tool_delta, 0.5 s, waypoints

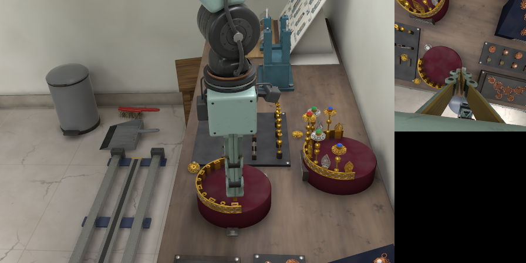R 26 613 684, 0 100 0, -2 0 -100, 1. Camera 730, -5 57 82, 100 8 0

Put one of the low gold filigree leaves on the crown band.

R499500509500500500499
